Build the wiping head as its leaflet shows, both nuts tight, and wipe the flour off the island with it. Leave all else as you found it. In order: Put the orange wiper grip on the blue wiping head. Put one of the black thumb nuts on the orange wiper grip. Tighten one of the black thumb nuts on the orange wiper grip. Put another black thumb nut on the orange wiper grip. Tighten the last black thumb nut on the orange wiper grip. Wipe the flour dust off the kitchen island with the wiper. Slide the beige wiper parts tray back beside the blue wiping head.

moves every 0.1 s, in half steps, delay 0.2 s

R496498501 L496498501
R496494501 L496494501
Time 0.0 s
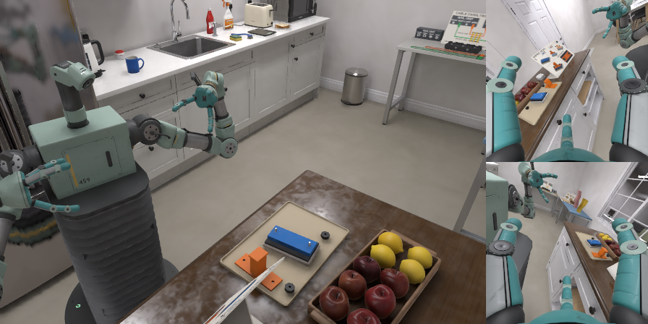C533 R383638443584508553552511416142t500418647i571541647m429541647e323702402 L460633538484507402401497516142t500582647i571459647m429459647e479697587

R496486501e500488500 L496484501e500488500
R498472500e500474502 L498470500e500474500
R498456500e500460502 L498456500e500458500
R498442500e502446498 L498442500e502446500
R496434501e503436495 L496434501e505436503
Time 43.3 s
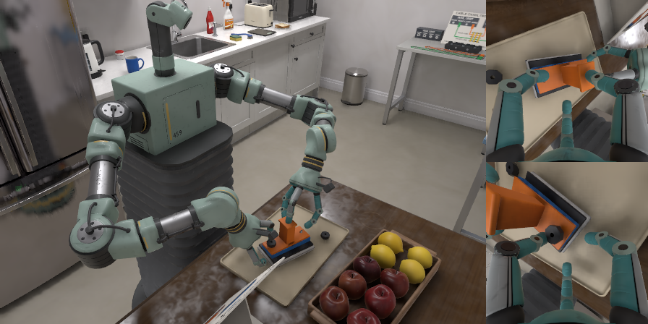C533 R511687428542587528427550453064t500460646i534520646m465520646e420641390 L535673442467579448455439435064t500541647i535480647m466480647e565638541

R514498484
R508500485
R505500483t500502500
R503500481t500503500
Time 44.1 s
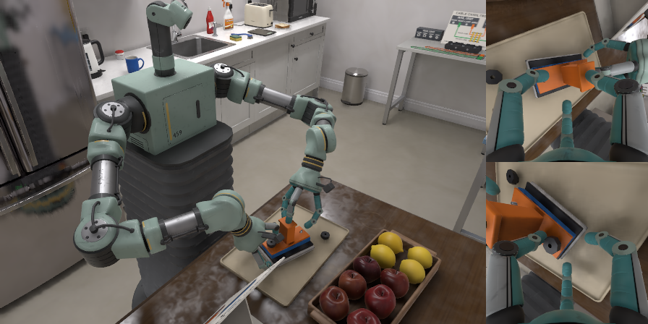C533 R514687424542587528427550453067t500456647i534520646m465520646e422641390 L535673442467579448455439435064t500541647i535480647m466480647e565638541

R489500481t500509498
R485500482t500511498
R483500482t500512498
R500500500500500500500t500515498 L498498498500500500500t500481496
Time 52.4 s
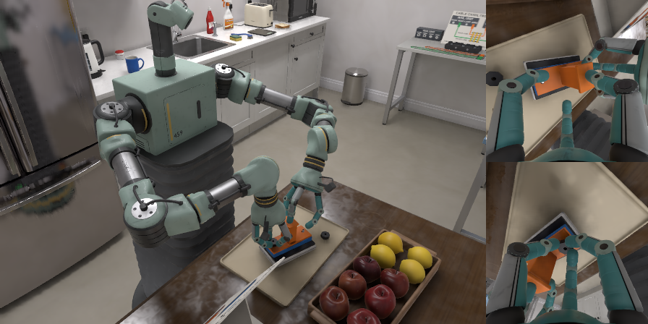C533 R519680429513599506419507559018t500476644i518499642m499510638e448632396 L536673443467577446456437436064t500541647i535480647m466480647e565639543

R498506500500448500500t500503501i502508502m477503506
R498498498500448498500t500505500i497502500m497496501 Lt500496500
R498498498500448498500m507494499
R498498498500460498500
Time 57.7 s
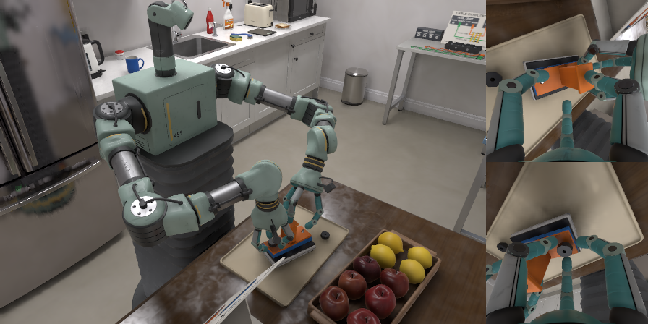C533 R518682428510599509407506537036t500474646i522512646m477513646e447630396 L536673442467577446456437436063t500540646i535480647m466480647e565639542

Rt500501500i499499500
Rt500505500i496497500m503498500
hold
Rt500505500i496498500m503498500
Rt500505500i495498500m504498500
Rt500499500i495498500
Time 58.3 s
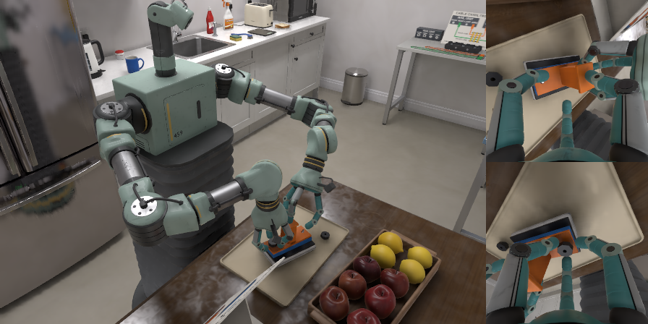C533 R518682428510599509407506537029t500478647i519511647m479512646e447630396 L536673442467577446456437436064t500540647i535480647m466480647e565639542

Rt500499500i496497500m504498501
Ri495497500m499500500
Ri495497500m499501500
Rt500509497i491495495m510495495
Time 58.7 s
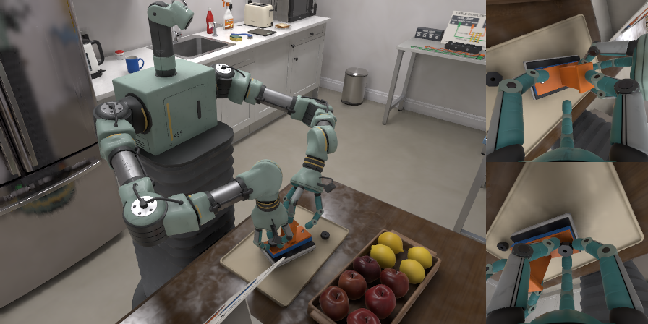C533 R518682428510599509407506537024t500478647i515508647m482510647e447630396 L536673442467577446456437436064t500540647i535480647m466480647e565639542

Rt500518492i480489487m522488488
hold
Rt500519490i479488485m523487486
R500496502500498498500t500521489i476486482m526485483
R503496504t500523487i473485479m529483480
R503496506500508498500t500525485i471483476m532482476
R503496506500524500500t500525485m532481476
R501496506500538500500i470483475
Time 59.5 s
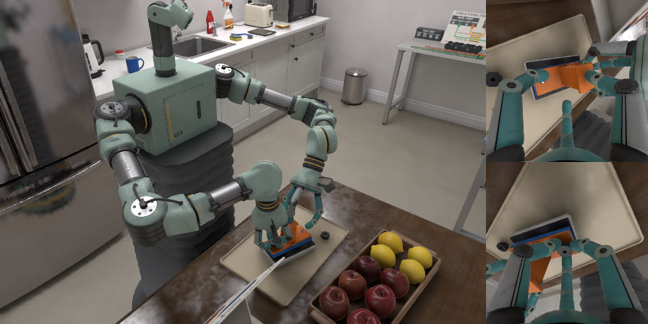C533 R518682427511599509407507537019t500481646i512507646m483510646e447630396 L536673442467577446456437436064t500540647i535480647m466480647e565639542

R501496506500548500500
R501496504500548498500
R501496504500546498500i467487476m528479478
R500496502500540498500i466489475m526477478
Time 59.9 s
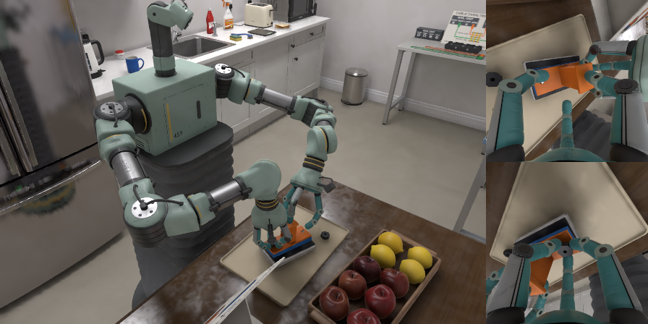C533 R518682428512599506417507555018t500481646i515504646m486512645e448632396 L536673442467577446456437436063t500539647i535480647m466480647e565639542

R500496502500536500500
R500496502500526500500i464491475m523475479
hold
Ri463493475m522473479
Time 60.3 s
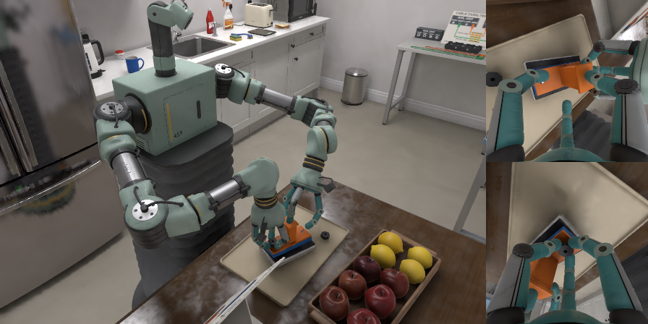C533 R518682428513599503431507572018t500482645i516502646m489513645e448633397 L536673442467577446456437436063t500540647i535480647m466480647e565639542

hold
Ri463495474m521471478
hold
Rt501517492i473495484m516480487 L494510501t500497500i495503500m505503500
R500496502502498498500t500504499i493499498m504495498 L494496501t500499500
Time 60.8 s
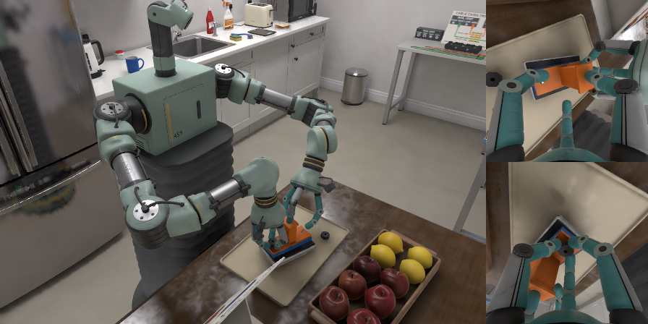C533 R518682428513599502433507574018t500481645i515502645m488513645e448633397 L536673442467577446456437436063t500540647i535480647m466480647e565639542

R502496502500494498500t500499500i501500500m499501500 L494480501t500499500i495503500
R500496500500488498500t500498500i501501500m498501500 L496472501508496497500t500495499i495503498m504503498
R500492500500484500500t500497499i502502499m496501500 L500470500510492496500t500494499i494503498m505503498
R498484500500480500500t500495499i504504499m494501500 L513476504516484496500t500492499i492504498m508504498
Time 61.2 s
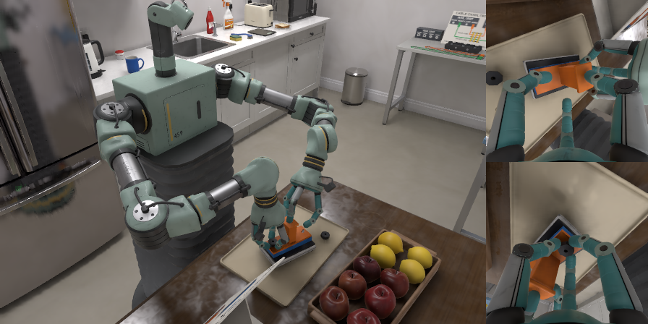C533 R519682428514599503432507573022t500480646i518502646m488515645e448633397 L536672442467578448456438435056t500539647i530483647m470483647e565638542

R496474503500476498500t500486501i514513500m484505501 L526484508522476497500t500501501i501499501m499499501
R491466509497470492500t500482501i517516500m481506501 L544490511530466495500t500498500i498501500m502501500
R482462517492466487500t500486501i513513501m484504501 L554494512534460495500t500500501i504498502m496498502
R474462526486460478500e472496486 L556502511535458493500i503499501
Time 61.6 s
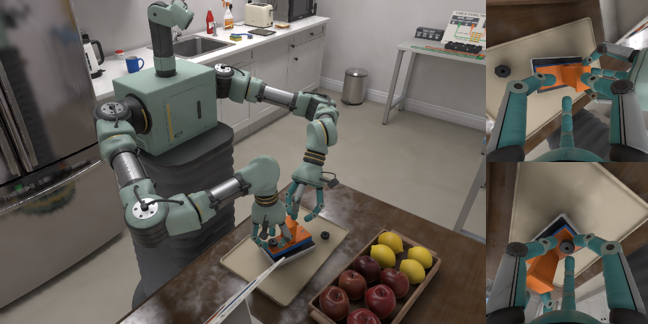C533 R519679428514599504424507564040t500471646i525510646m478517646e448631396 L539669443473584452462445426045t500534646i525485646m475485646e566633540

R471462533483456470500 L550508510533460493500
R477464532480452465500i500501500 L546518509533460493500
R492464526480450461500 L544526507536458494500
R513464516480450461500 L546536507540454494500
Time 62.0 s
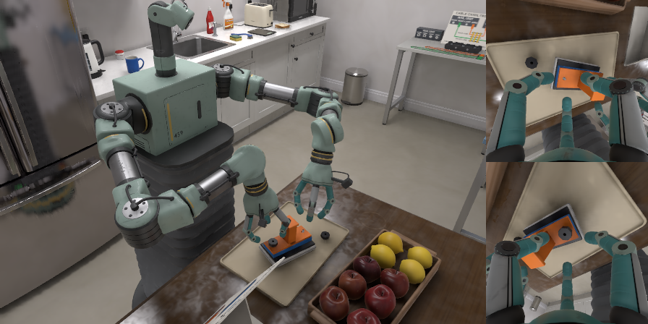C533 R515673433527596501412525541063t500460647i535519647m466520646e442629393 L549671445487593466481464409049t500533647i528484647m472484647e566624534

R527466506480452463500 L546542507539454492500
R531472501483458468500 L544544507539454492500
R526484498486464472500 L540542508535458493500
R516498500488470476500 L530536508529464493500
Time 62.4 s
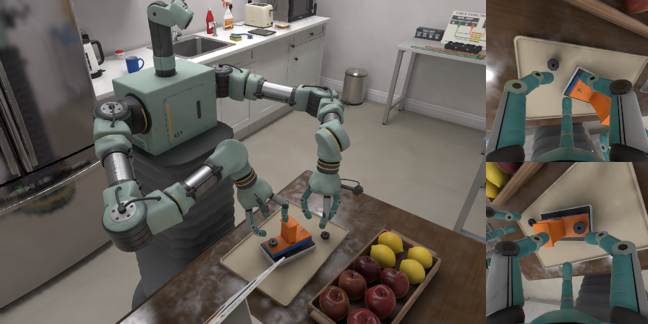C533 R519668434547588501412546513063t500460647i535520646m466520646e438629392 L557678446496599485505485401049t500533647i528484647m472484647e563621526

R508512501489474479500 L517530505523474494500
R502522502492482485500 L509528505516482496500
R500526502 L503524504510488496500
hold
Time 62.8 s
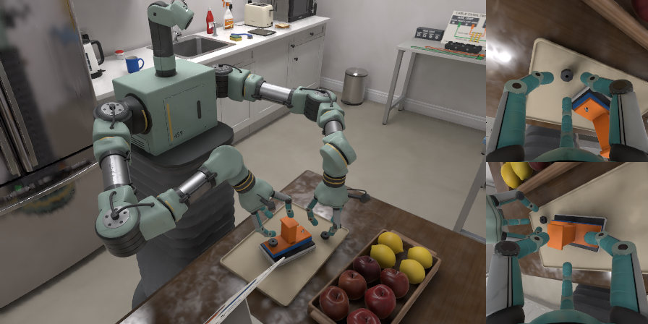C533 R522669434556583504418556496063t500460647i535520646m466520646e434633391 L561683447500600500522500402049t500533647i528484647m472484647e560620518

R501508504500498498500 L498508502502498500500
hold
R498500502
hold
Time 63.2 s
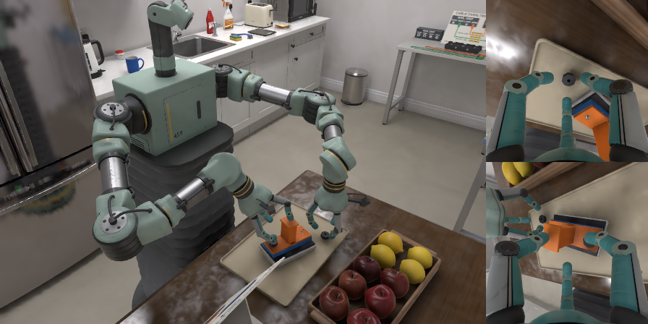C533 R522671434558582504419558494063t500460647i535520646m466520646e432635391 L561686448501600502525501403049t500533647i528484647m472484647e559621517

Lt500498500i498501500m502501500
L498504500498500500500t500495500i495503500m505503500
L496516499496500501500t500495500
L497528496t500495500i495503500m505503500
L498536498t500495500i495503500m505503500
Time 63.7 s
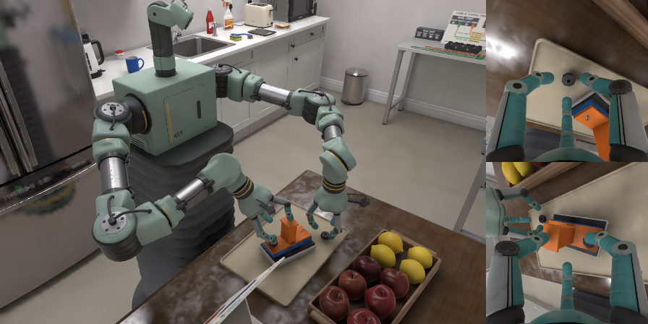C533 R522671434558581504419558494063t500460647i535520646m466520646e432636391 L561686447501600502524501403045t500531647i527485647m473485647e559621517

L498530500498500500500t500495500i495503500m505503500
Lt500495500i495503500m505503500
Lt500495500i495503500m505503500
Lt500495500i495503500m505503500
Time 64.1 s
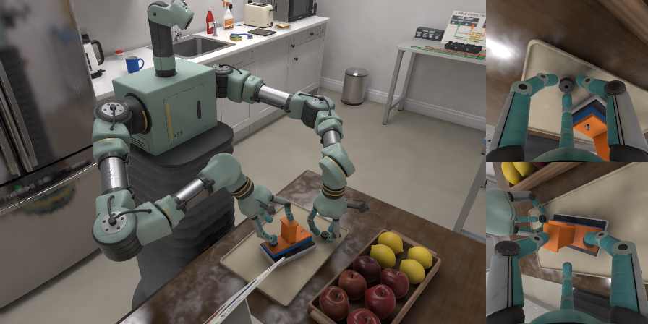C533 R522671434558582504419558494063t500460647i535520646m466520646e432636391 L561692447500600500524500403030t500524647i520489647m480488647e559626517

Lt500495500i495503500m506503500
Lt500498499i497501498m503502498
Lt500493496i490505494m510506494
Lt500487494i483509490m517510490
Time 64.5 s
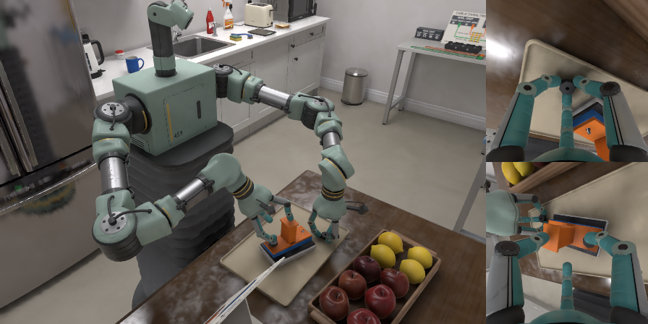C533 R522671434558581504419558494063t500460647i535520646m466520646e432635391 L561692447500600500524500403023t500520647i517491648m483490648e559626517

L498484502500502500500t500484492i480511488m520511488
L498466502500504500500t500485493i482511490m519511489
L488448500500508500500
L473440496500514500500
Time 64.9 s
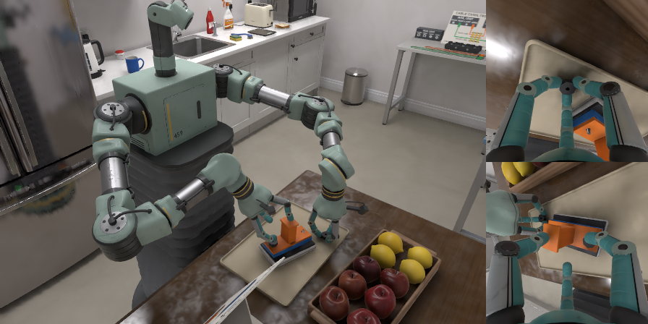C533 R522671434558582504419558494063t500460647i535520646m466520646e432636391 L561692447500600500524500403020t500519646i515491646m485491646e559625517

L444436490500522500500
L418434482500528500500
L410442480500530500500
L418454482500526500500e483478468
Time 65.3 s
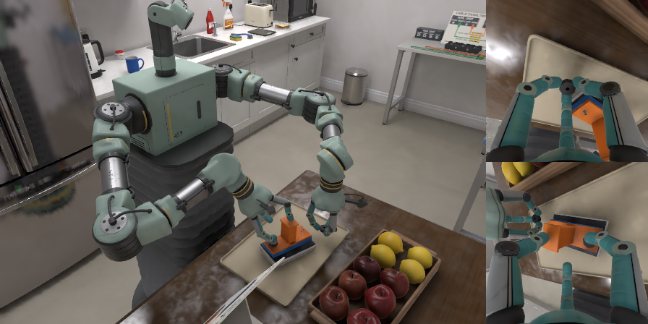C533 R522671434558582504419558494063t500460647i535520646m466520646e432635391 L556683446500600500516500401019t500519646i515491646m485491646e559618516

L442478489500520502500e484496474
L467504495500514502500e489514481
L486512500
hold
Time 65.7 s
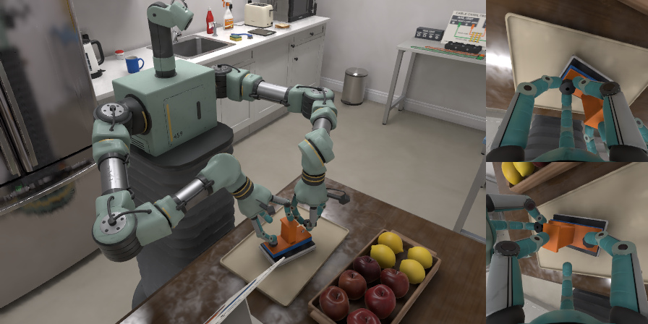C533 R522671434558582505419558494063t500460647i535520646m466520646e432635391 L544676442500600500501500400019t500519646i515491646m485491646e557616512

L499506504m517512489
hold
hold
hold
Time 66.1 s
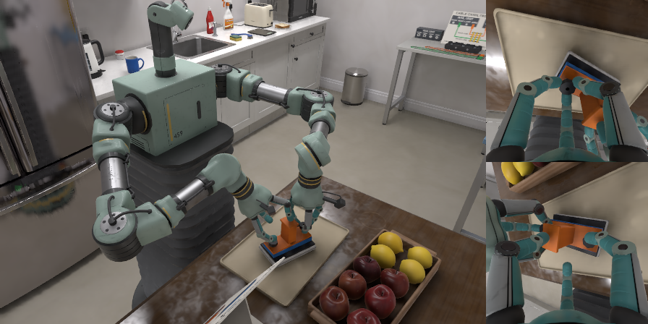C533 R522671434558582504419558494063t500460647i535520646m466520646e432636391 L543678442500600500499500400019t500519646i515491646m485491646e557617512

hold
hold
L501498504
hold
Li483512490
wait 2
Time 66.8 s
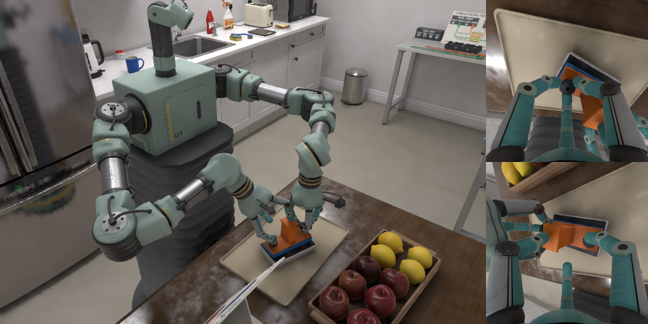C533 R522671434558581504419558494063t500460647i535520646m466520646e432636391 L543678442500600500499500400019t500519646i515491646m485491646e557617512

L499498504
L499502504
L499504506
L499508504
L499508504
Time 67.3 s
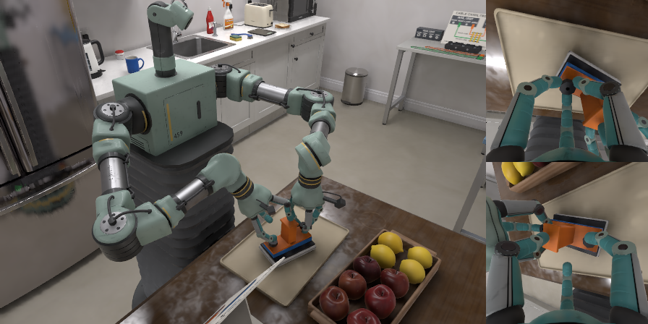C533 R522671434558581504419558494063t500460647i535520646m466520646e432636391 L543679443500600500499500400019t500519646i515492646m485491646e557618512

L499510504
L498510502
L498510502
hold
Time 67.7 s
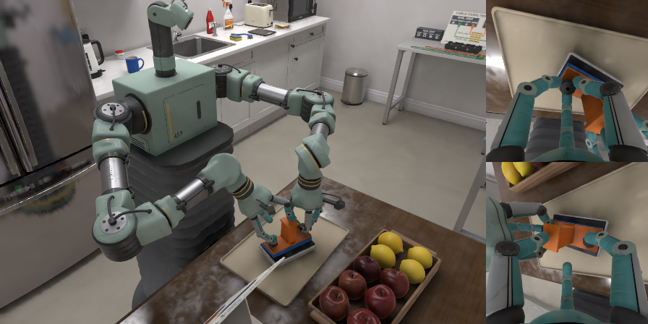C533 R522671434558581504419558494063t500460647i535520646m466520646e432636391 L543680443500600500499500400019t500519646i515492646m485491646e557618512

L499498504i483512490m516513489
hold
hold
L500498502
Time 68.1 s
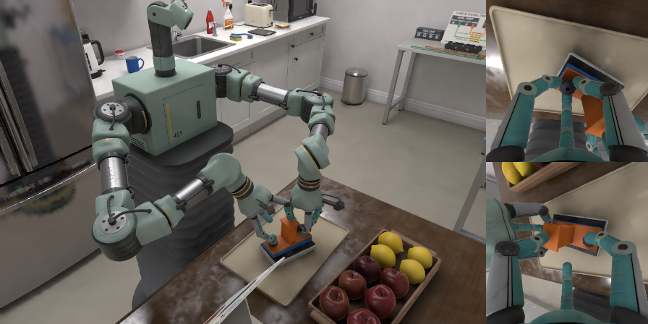C533 R522671434558581504419558494063t500460647i535520646m466520646e432636391 L543681443500600500499500400019t500519646i515492646m485492646e557619512

hold
hold
R499498504 L498498502500506500500t500491496i490507495m510508495
R499500504498498502500 L500496502500510500500t500498499i498501499m502501499
R499506504 L500488502500512500500t500501500i501499500m499499500
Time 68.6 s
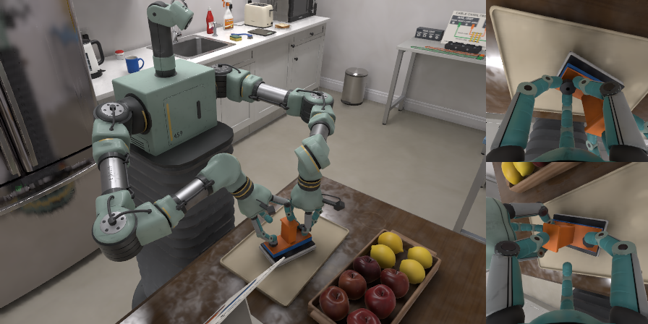C533 R522671434558581504419558494063t500460647i535520646m466520646e432636391 L543681443500600500499500400019t500519646i515492646m485492646e557619512

R499510504 L499480504496512501500t500502500i502499500m498499500
R499514504500500500500 L501474506490520504500t500503500i503499500m498498500
R499516504 L501472508485532508500t500506500i506497500m494497500
R497518505 L504480514480542513500t500514500i513493500m487492500
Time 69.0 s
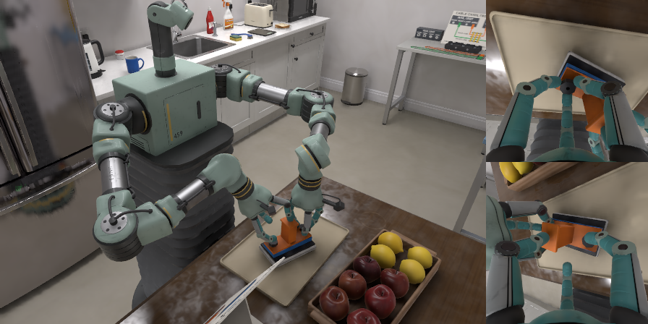C533 R522673434557582504418557493064t500460647i535520646m466520646e432636391 L543680443499600499492499400024t500521647i517490647m483490647e557617513

R498522502 L509492519476550516500t500517500i516491500m484491500
R500526502t500503500 L516504528473556518500
R500530502 L521512533471562519500i507495500
Rt500506500 L524516537469568519500t500502500
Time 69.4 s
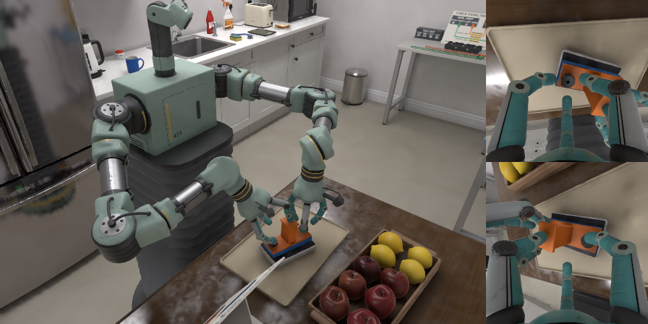C533 R521674434559581504420559493066t500456646i535520646m466520646e431638392 L543677444491599489470487406054t500536647i530483647m470483647e562620522

Rt500508500 L524518537467568519500i501499500
Rt500509500 L521518531469564519500
Rt500511500 L518518526473556518500
L513520518476550516500
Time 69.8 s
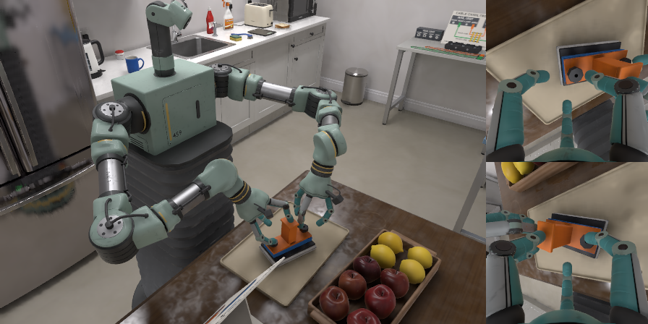C533 R521674434561579504421561493067t500455646i535520646m466520646e430639392 L546679449477595480443470423063t500540647i534480647m466480647e565624531

R501524504t500512501 L510522511480542513500
Rt500513500 L505524505483532509500
Rt500513500 L503524504489520506500
Rt500514500 L502518502494512503500
